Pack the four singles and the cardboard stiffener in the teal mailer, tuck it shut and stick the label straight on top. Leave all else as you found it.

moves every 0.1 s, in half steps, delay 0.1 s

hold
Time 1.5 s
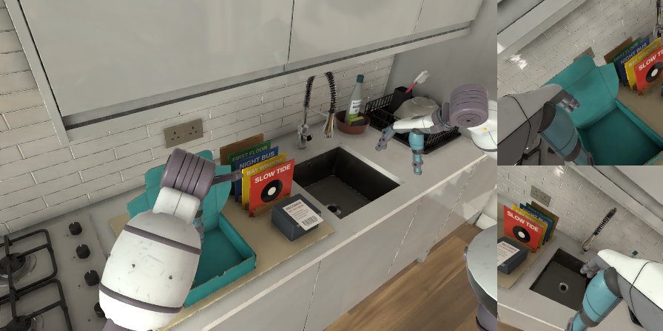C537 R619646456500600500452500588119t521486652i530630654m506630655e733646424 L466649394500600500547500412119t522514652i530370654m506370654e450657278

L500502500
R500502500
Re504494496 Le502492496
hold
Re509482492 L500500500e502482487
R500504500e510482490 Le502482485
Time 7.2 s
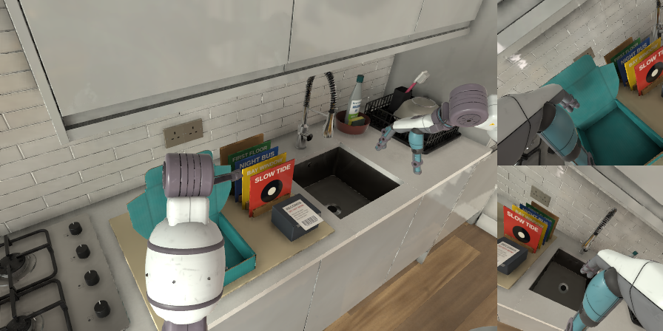C537 R619646456500600500452500588119t521486652i530630654m506630655e744615412 L466649394500600500547500412119t522514652i530370654m506370654e480681299

hold
R500500500
R496500496497500503500
R489500491494502505500
R484500485493504510500
R477500481488504514500
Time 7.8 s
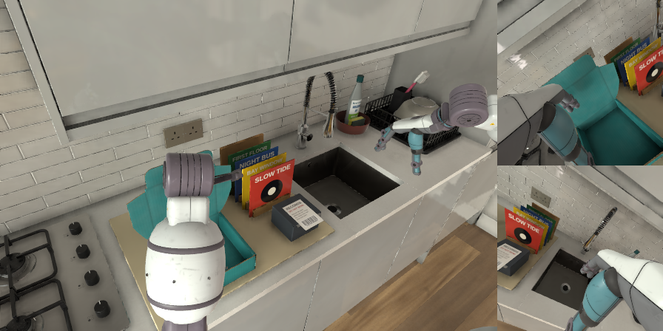C537 R618646454498600497453502588119t521486652i530630654m506630655e744615412 L466649394500600500547500412119t522514652i530370654m506370654e480681299

R471500475484506518500e500496500
R467498471481508521500e500494500 L500500500
R460494463475508523500e499494501
R455492457472510526500e497500503
R451488453466512528500e496502504
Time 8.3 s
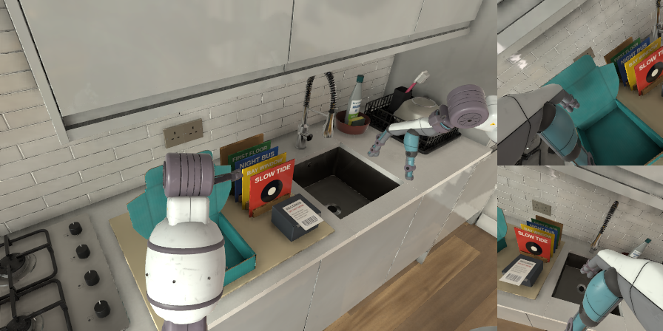C537 R609645446481596481457509590119t521486652i530630654m506630655e743615412 L466649394500600500547500412119t522514652i530370654m506370654e480681299

R448484450462514530500e496500504
R445478447456516532500e497496503
R445470444452520534500e499498501
R446466441446522533500e497500503
R446458441441524533500e497500503
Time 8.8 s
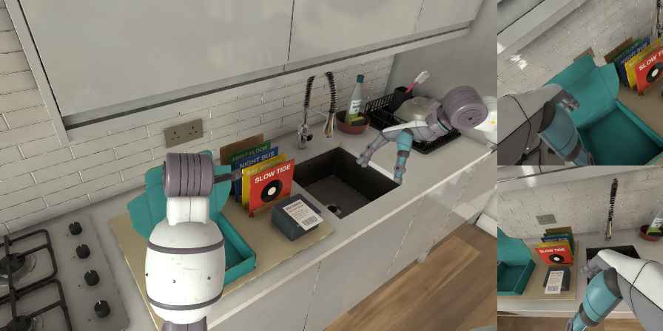C537 R594639432453576455466531589119t521486652i530630654m506630655e742614414 L466649394500600500547500412119t522514652i530370654m506370654e480681299

R444450443435524533500e496502504
R447442446430526530500e494500505
R451438450423528528500e496498504
R452432457418528527500e494500505
R456426464414530525500e493498504
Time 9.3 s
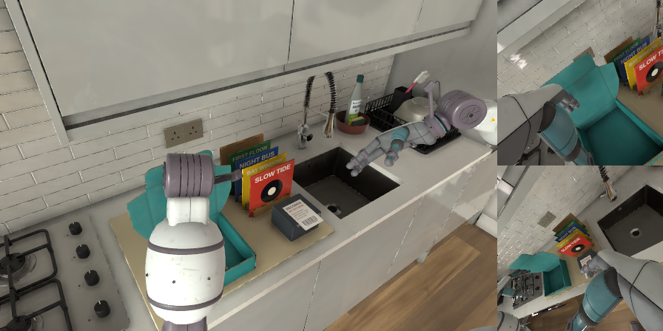C537 R580623418426527438471570565119t521486652i530630654m506630655e740614415 L466649394500600500547500412119t522514652i530370654m506370654e480681299

R460428472407530521500e494502505
R464424482405528518500e494498505
R468432492399526515500e493500507
R470432503396526512500e490496507
R476438512394526509500e491500505
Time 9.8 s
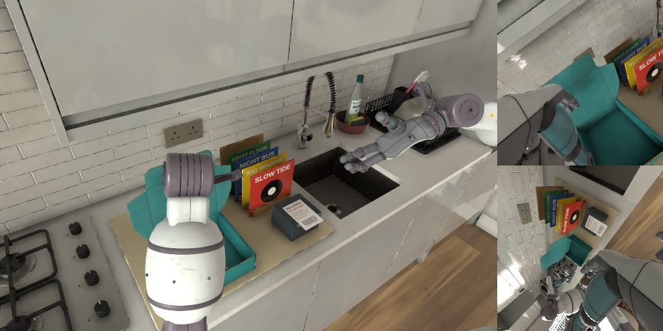C537 R570603414412470462467594502119t521486652i530630654m506630654e738614417 L466649394500600500547500412119t522514652i530370654m506370654e480681299

R478444518392524507500e491500505
R481456523388522506500e494502505
R482464528385518503500
R485474533387516502500
R486482535388516500500
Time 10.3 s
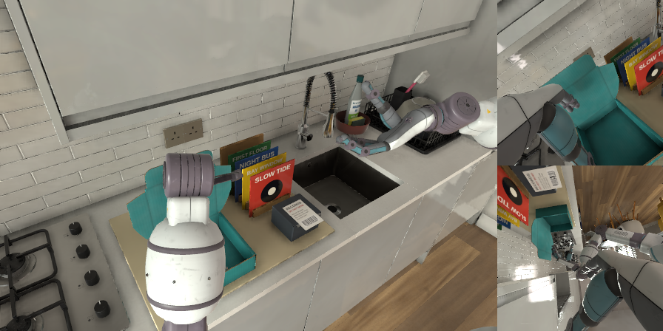C537 R564590422412458519457557430119t521486652i530630654m506630654e736613418 L466649394500600500547500412119t522514652i530370654m506370654e480681299

R487494536387514499500
R489500532387514499500
R490510531388512500500
R489516526391512500500
R491524525392512499500
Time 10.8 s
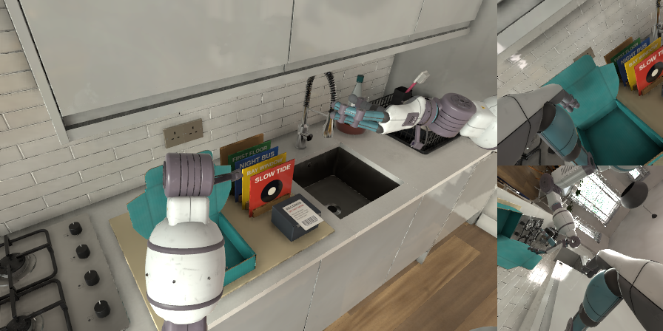C537 R562591432416499555447476418119t521486652i530630654m506630654e733612420 L466649394500600500547500412119t522514652i530370654m506370654e480681299

R492524521395512499500
R494530517398512499500e491502505
R495534513402512501500e488502505
R495534510407514499500e491500505
R496534507411514498500e491500505
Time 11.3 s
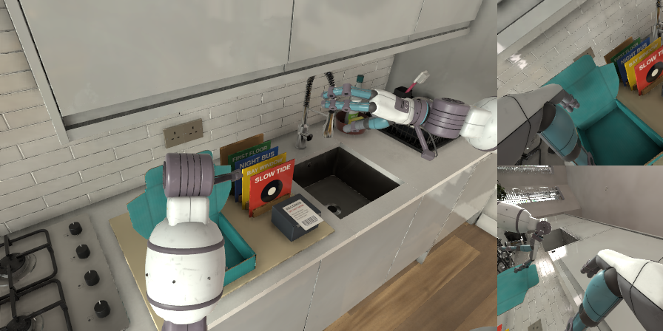C537 R560601436422546542441424473119t521486652i530630654m506630654e731612421 L466649394500600500547500412119t522514652i530370654m506370654e480681299

R497532503417516498500e491498505
R499534501422516499500e493498504
R499536499425516499500e493498504
R500530497431516499500e497496503
R502532496438516498500e493500504
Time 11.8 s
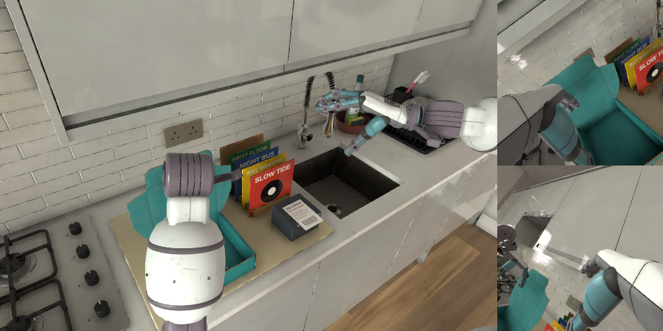C537 R559611435426567510440429536119t521486652i530630654m506630654e729611422 L466649394500600500547500412119t522514652i530370654m506370654e480681299

R502530496445514497500e493500504
R502528496449514495500e493498504
R503524494455514496500e494496503
R503522494461512496500e494498503
R503520494466510496500e499496501
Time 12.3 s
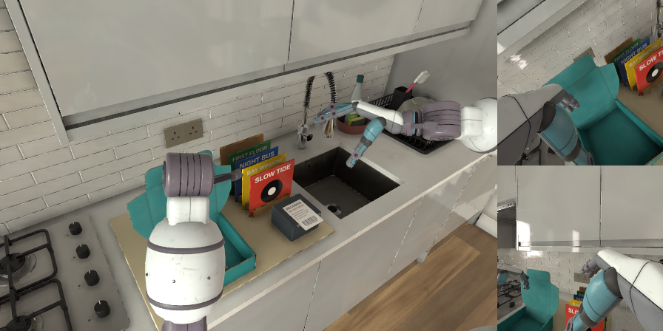C537 R560618433428569488446455571119t521486652i530630654m506630654e728611423 L466649394500600500547500412119t522514652i530370654m506370654e480681299

R502514496472510496500
R502512496479508498500
R502512496485506498500
R500506497490502498500
hold
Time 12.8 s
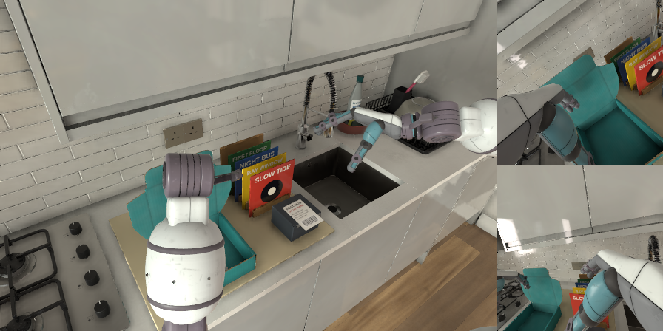C537 R561621431428567479450473582119t521486652i530630654m506630654e727611424 L466649394500600500547500412119t522514652i530370654m506370654e480681298

R500500500
R500500500500500500500
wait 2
R498504504t500502501i500498501m500498500 L497500491501500499500t500498501i500502501m500502500
R497506508t500505501i500495501m500494500 L496500481503500497500t500495501i500505501m500506500e488498473
R495510513499502499500t500508501i500492501m500491500 L493500469503498494500t500492501i500508501m500509500e479492448
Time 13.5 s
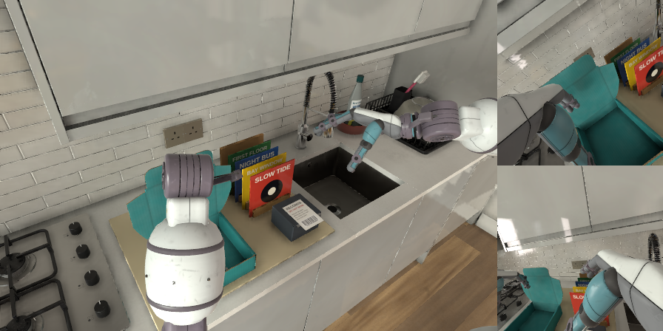C537 R561622432429567478450474582119t521488652i530628654m506629654e727611424 L465649393501600500547500412119t522512652i530372654m506371654e480681298

R494510517t500510501i500491500m500490500 L489500459504498493500t500490501i500509500m500510500e471484428
R492512521t500510500i500490500m500490500 L486498447507496490500t500490500i500510500m500510500e469478408
R491518525t500511500i500490500m500489500 L485502440508496488500t499490500i500510500m500511500e469474387
R488518528497502500500t500510500i500490500m500489500 L484498436510496485500t499490500i500510500m500511500e469468376
R487520534t500511500i500490500m500489500 L480498434510496485500t500489500i500510500m500511500e476462372
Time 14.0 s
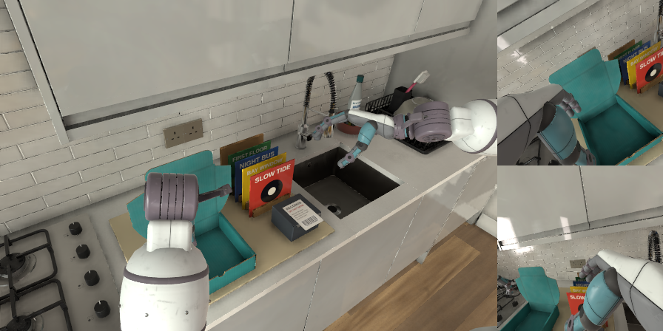C537 R559625436429567478450474583089t522503653i530612655m506613654e725612425 L463649381508600505550501413089t521497653i530388655m506387654e473677279

R487528534497502497500t500511500i500489500m500489500 L475500438512496483500t500495500i500501500m500501500e487472383
R487522536t500510500i500489500m500489500 L468492448513496482500t501485500i500508500m500504500e502488417
R486526535497502497500t500510500i500489500m500489500 L460494463512496481500t500501500i500502500
R486524541t500509500i500489500m500489500 L453492478512494481500t500501500i500500499m500501500
R486526541499502499500t500509500i500489500m500489500e486502508 L448492494512494481500t500504500i500499500m500501500
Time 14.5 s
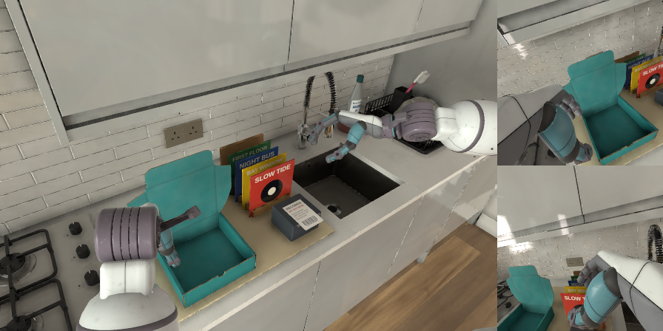C537 R555631445430568477451477584056t522519653i530595655m506595654e722614427 L456648369522596516553502415069t522486654i530397655m506396654e471672255

R486526538497502500500t500509500i500489500m500489500 L445490505512494481500m500501500
R486522535497502500500t500510500i500489500m500489500 L443486518512494483500t500499500
R486524535499502499500t500510500i500494500m500495500 L442486526512494483500i500501500
R486524538499502499500t500506500i500498500 L442488532512496483500
R486526538499502499500t500507498i500493498m500496499 L442486532512496483500
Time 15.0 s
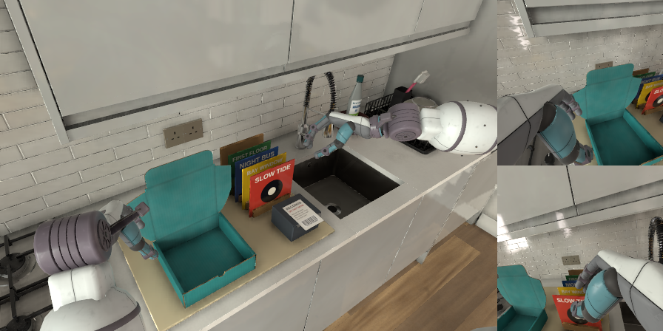C537 R552637454430568477452479585027t522533654i530580655m506581655e717615429 L442644372536589527558502418070t521488654i530396655m506396655e472674259

R486526538499502499500t499500500i500498500m500498500 L442486532512494486500
R487524536497502497500t500502500m500498500 L444486531512494486500
R487524536t500507498i500496499m500498499e478498509 L444488530513494485500
R486522535499502499500t500501500i500501500m500499500 L442486532512494483500
R486524535499502499500t500500501 L442488532510494485500
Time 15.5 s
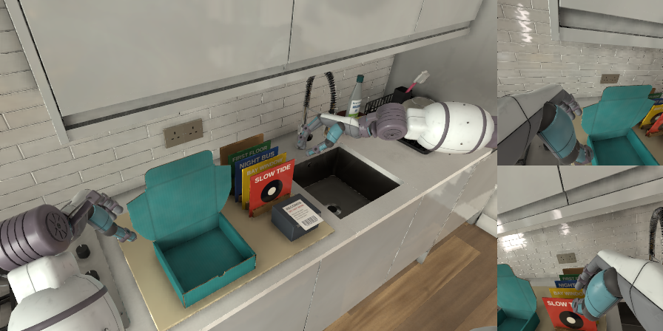C537 R548644463431569476452482586016t522540652i530575654m506578654e712617431 L428640381547580538561502421070t521487654i530397655m506396655e470672269

R487522534i500503501m500501501 L442486532512494486500
R490522531499502499500 L447488531512494486500
R492518527 L448488529512494486500
R494514522499502499500 L455490525510494488500
R492510518 L462492521507496490500
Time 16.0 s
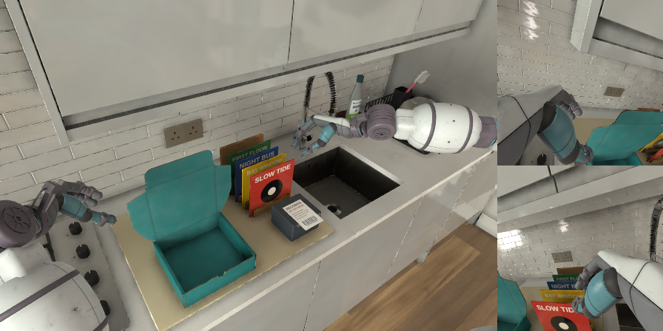C537 R546649471432569476453483587020t521538654i530578655m506578655e708618433 L415637389555569547564500423070t521487654i530397655m506396655e468668280

R494508514 L473492515506496492500
R495506510 L480494511
L490498504503498497500
hold
hold
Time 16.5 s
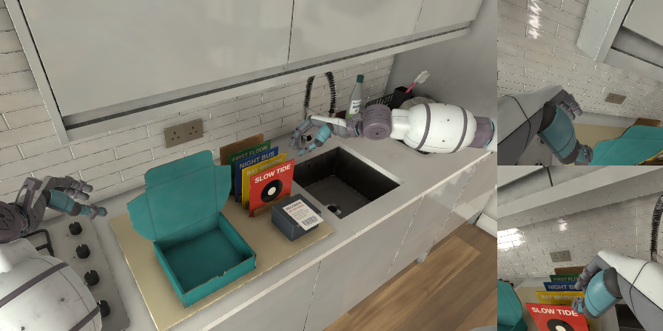C537 R544650474432569476453484587020t521538654i530578655m506578655e705618434 L410635392558564550566500425070t521487654i530397655m506396655e467665285

hold
hold
R488512492e491502503
R472524485e479510506
R458536476e467520509
R453540473500498500500t500503500i500498500m500498500
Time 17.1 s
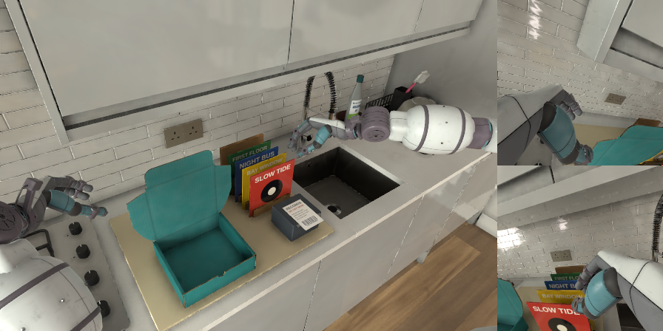C537 R542652472432569476454484587020t521538654i530578655m506578655e703619434 L410635392558564550566500425070t521487654i530397655m506396655e467666285

R453542470t500507500i500494500m500495500
R454540471m500495500
R460538474t500506500i500494500m500494500
R467530479499498501500t500506500i500494500m500494500
R481516488t500505500i500494500m500494500
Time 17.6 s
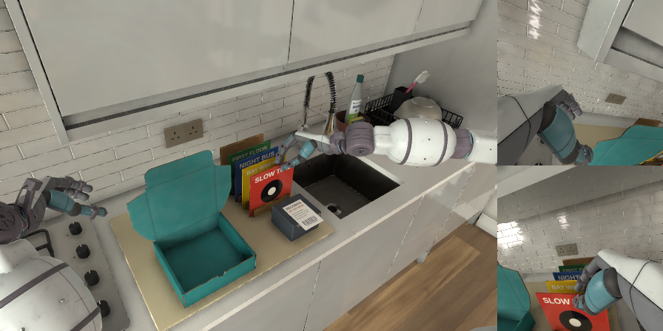C537 R531662465432569476453484587007t522545654i530572655m506573655e694627436 L410635392558564550566500425070t521487654i530397655m506396655e467666285

R493506496500500500500t500505499i500494499m500494499
Rt500505498m500499499
Rt501513495i500491496m500498498
Rt502521492i499487494m500495497
Rt502522492i499486494m500494497
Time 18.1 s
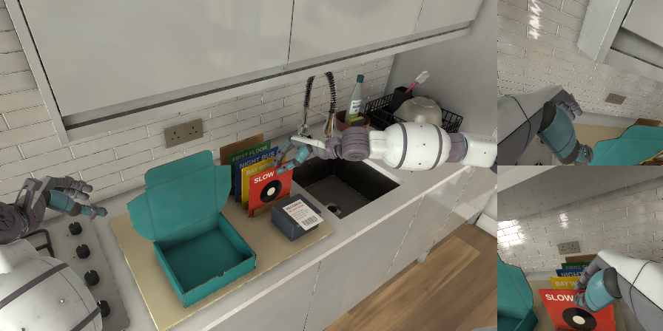C537 R529664464432569475452484587000t522548653i530568655m506568654e692629436 L410635392558564550566500425070t521487654i530397655m506396655e467666285

hold
R500490500
R500470500i500485494e503478503
R503446494503500503500e506470503
R508430485507500504500
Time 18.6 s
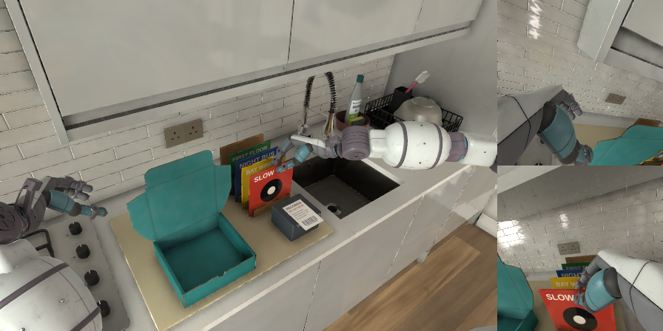C537 R529662464432569475452484587000t522549653i529568655m505568654e692628436 L410635392558564550566500425070t521487654i530397655m506396655e467666285

R515434467515500510500
R525452447523500516500
R527474432530502521500
R520478421532502522500e533584474
R496480416529500522500e506582480
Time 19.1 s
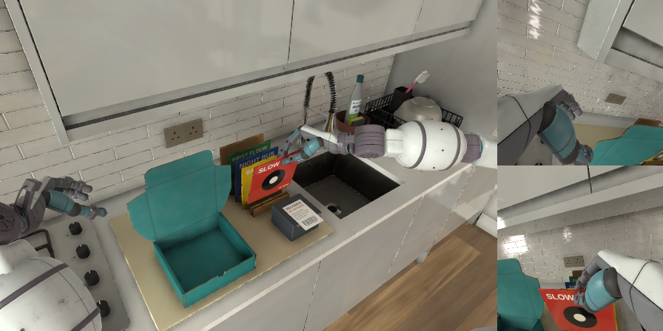C537 R532649455425565486455467583000t522549653i530568655m505568654e700632434 L410635392558564550566500425070t521487654i530397655m506396655e467666285

R462486412525500518500e468578489
R432498415517500512500e429576497
R414500422510500507500e405562504
R406506429505500506500e395550505
R406508431504500504500e391544500
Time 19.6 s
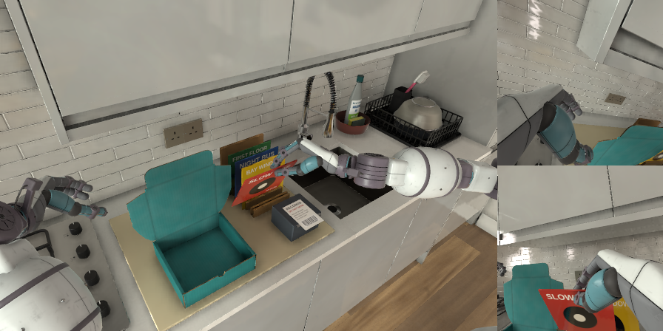C537 R522645435418557498461447575000t522549653i530568655m505568654e690650432 L410635392558564550566500425070t521487654i530397655m506396655e467666285

R408506433504500504500e391540495
R409504432504500504500e390538490
R408504433506500503500e390534488
R408506433e390532482
R409508437504500502500e393528476
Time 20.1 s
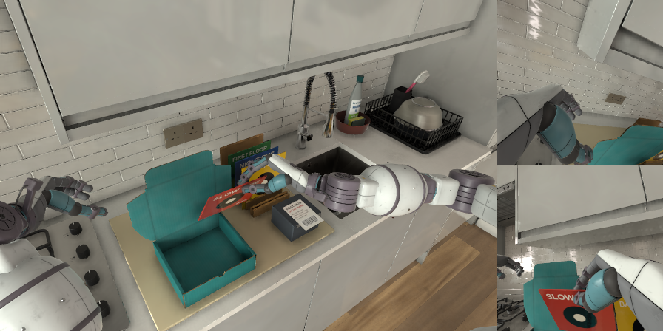C537 R499646418416554500463443573000t522549653i530568655m505568654e663659431 L410635392558564550566500425070t521487654i530397655m506396655e467666285

R412510440503500503500e401526472
R425514452503502503500e416522471
R443516468e439520478
R467514485501500501500e465512486
R485510495
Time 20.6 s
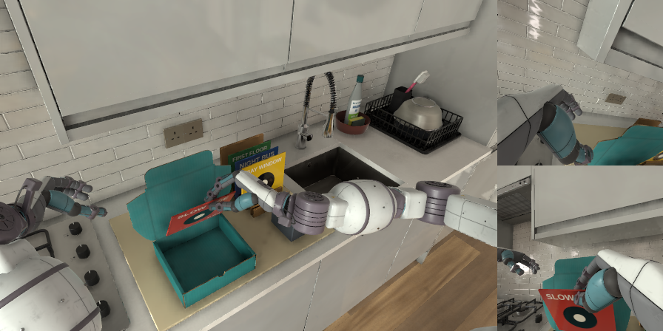C537 R479649405415553501464441572000t522549653i530568655m505568654e640665425 L410635392558564550566500425070t521487654i530397655m506396655e467666285

R497500500
hold
hold
R500514500
R501532501501498501500
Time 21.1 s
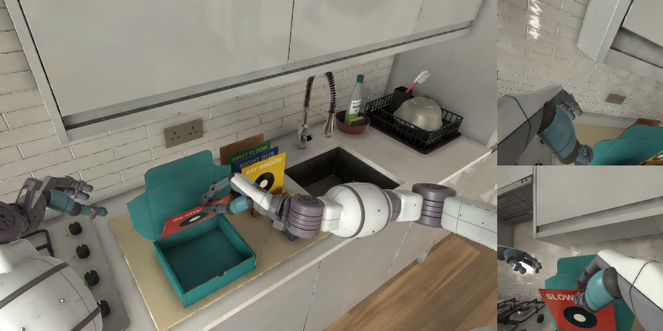C537 R477650404415553501464440572000t522549653i530568655m505568654e638666424 L410635392558564550566500425070t521487654i530397655m506396655e467666285

R501552504e516532488
R503560506503498503500e517534486
R500560506504498502500
R498556507t501515495i499489496m501495498
R496542507t500505498i500496498m500498499
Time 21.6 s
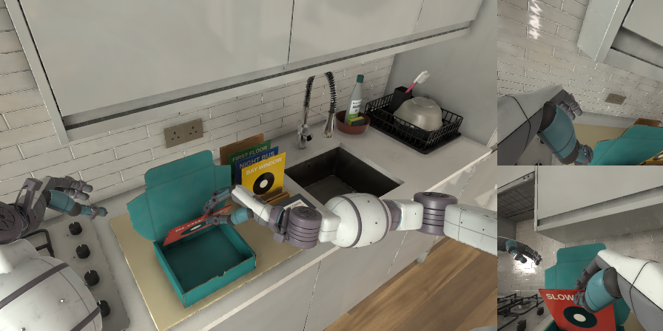C537 R477662405415552501463439570000t522549653i530568655m505568654e641673421 L410635392558564550566500425070t521487654i530397655m506396655e467666285

R495534510t500499500i500501500m500501500
R497518506
Ri500501500m500501500
R500500500t500499500m500501500
Rt500497500i500503500m500503500
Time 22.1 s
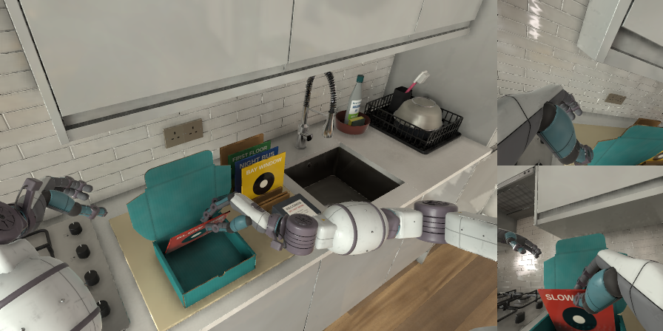C537 R476669407414552501463438570002t522547653i530570655m505570655e642677418 L410635392558564550566500425070t521487654i530397655m506396655e467666285

Rt500493500i500507500m500507500
R500502500499500499500t500490500i500509500m500509500e498488507
R500506497497502491500t500489500i500510500m500511500e495476513
R502512493495502483500t500489500i500510500m500511500
R503520486493504471500t500489500i500510500m500511500
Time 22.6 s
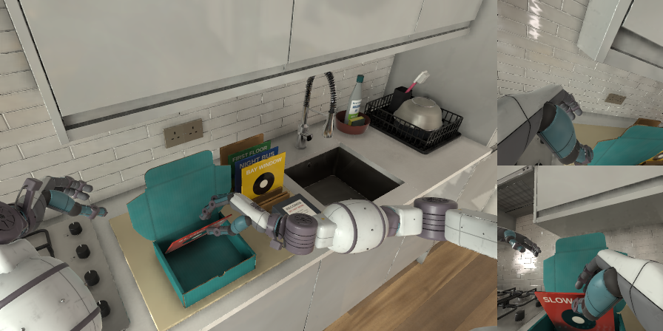C537 R476670406416555501462441571025t521535653i530581655m505581654e642675419 L410635392558564550566500425070t521487654i530397655m506396655e467666285

R505526485493506466500t500489500i500511500m500511500
R503530483491506461500t500491500i500508500
R505536485490506460500i500505500e461448517
R505538485490506460500e460450513
R506538483491506464500e459460506
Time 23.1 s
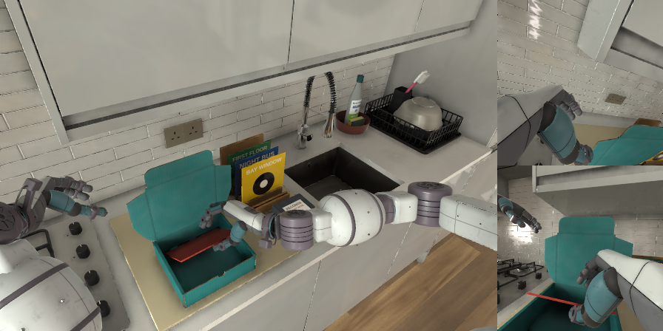C537 R478678403436577499450459577052t521522653i530594655m505594654e635664424 L410635392558564550566500425070t521487654i530397655m506396655e467666285

R505532482493506469500e463470501
R508528482495504477500e472482499
R511518479498502486500
R515506478
R518490475
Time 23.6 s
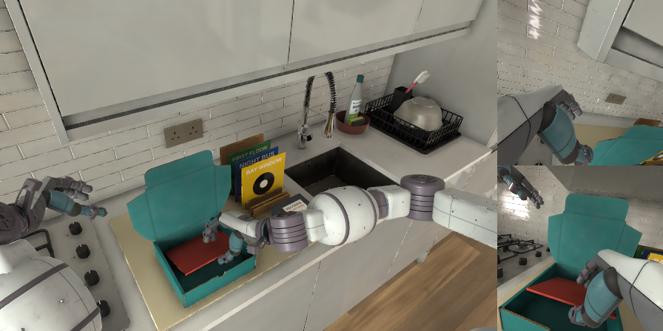C537 R481686398452588497446473580052t521521653i530594655m505594654e628658424 L410636392558564550566500425070t521487654i530397655m506396655e467666285

R519476474
R521470470e498488504
R525468477497500500500t500505500i500496500m500497500e507486507
R533462494496500501500t500509500i500493500m500493500e525486515
R547452522494500505500t500512500i500490500m500490500e552486523
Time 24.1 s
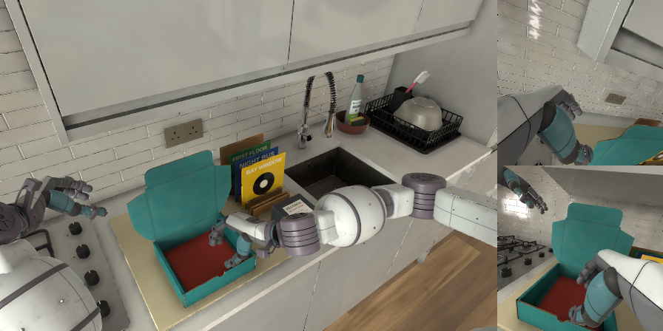C537 R487680391452588497446474580048t521524653i530592655m505592654e629657425 L410635392558564550566500425070t521487654i530397655m506396655e467666285

R561444545490500510500t500512500i500489500m500489500e578484528
R568438565488500511500t500504500i500494500m500495500e597482530
R569442575487500512500t500504500i500494500m500495500e605482528
R569452580488500511500t500501499i500497499m500499499e607484524
R565460587490500510500t501508498i500494498m500497499e607484518
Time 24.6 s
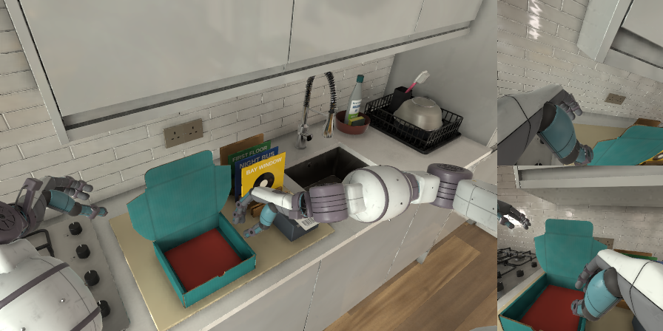C537 R502666404445583489449476583024t521536654i530579655m505580654e648653431 L410635392558564550566500425070t521487654i530397655m506396655e467666285

R565468593491500508500t500502500i500499500m500498500e604482512
R562476596491500508500t500505499i500497500m500498500e602482509
R562480598491500508500t501510497i500493498m501497499e597482505
R562480598493500510500t499498500i500502500m500500501e592480502
R562480598494500508500m500501501e588478498
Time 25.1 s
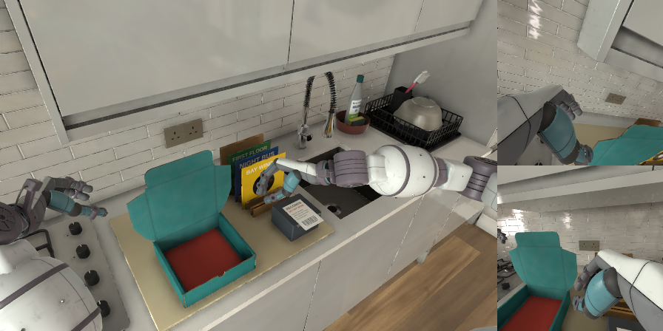C537 R517659428439578483450479584009t522545651i530572653m506577653e673649434 L410636392558564550566500425070t521487654i530397655m506396655e467666285

R560482597493500507500t499493502e581478496
R559480598493500507500e574476494
R560484600493500507500e570474493
R557484600494500508500e561476492
R549482602494500508500e546476493
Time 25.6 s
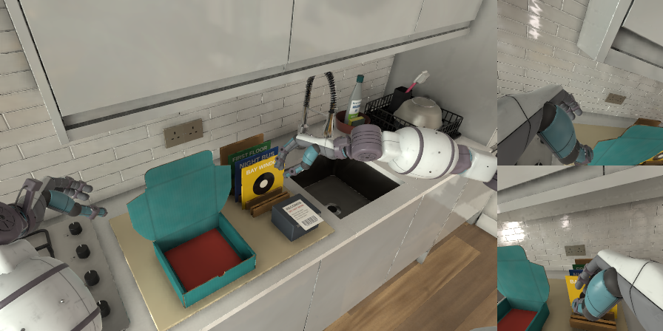C537 R532654452435572479451481585020t521538653i530578654m506578655e693643433 L410635392558564550566500425070t521487654i530397655m506396655e467666285

R527490603493500507500e518480499
R496496602e483484508
R474508587e460494513
R467510564500502500500e456500511
R474506540e469500507
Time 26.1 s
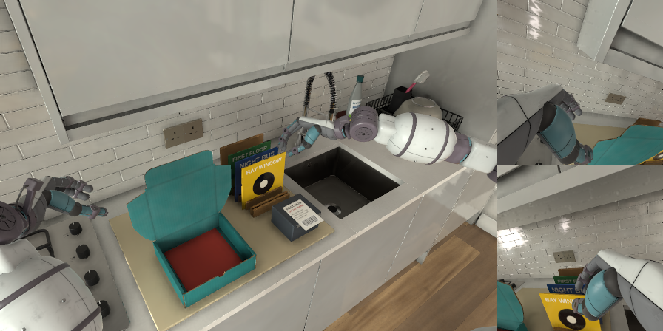C537 R534653476432569475452483586020t521538653i530578654m506579655e695638434 L410636392558564550566500425070t521487654i530397655m506396655e467666285

R487502515
hold
hold
R500500500
R497504500 L499502501
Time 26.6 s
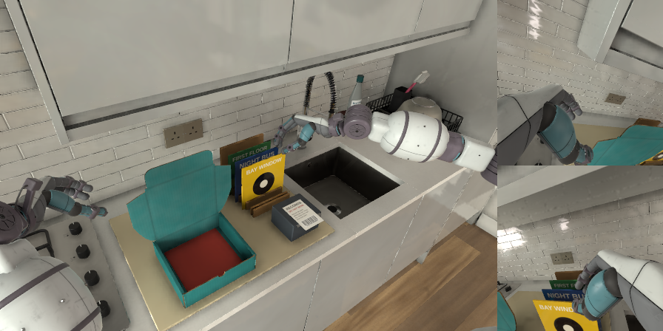C537 R532653479431569476452482586020t521538653i530578654m506579655e690638435 L410635392558564550566500425070t521487654i530397655m506396655e467666285

R489512494
R478526485t500501500m500498500
R467538479t500504500i500497500m500495500
R461542479t500504500m500495500
R464540479t500504500i500496500m500494500
